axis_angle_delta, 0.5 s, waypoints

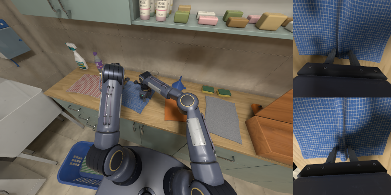R 532 184 16, 0 0 -100, 99 -16 0, 36. L 572 423 16, 0 0 -100, -99 16 0, 42. Base. Head 17 50. Camera 47 24 654, 61 19 -77, 30 -95 0

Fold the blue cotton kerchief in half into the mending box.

right position: 0.0 0.0 -0.2; rotation: -0.51 0.85 0.12 0.1; gripper: 3.5
left position: -0.1 0.0 -0.2; rotation: -0.12 -0.10 -0.99 0.5; gripper: 3.6
base: 0.0 0.0 0.0
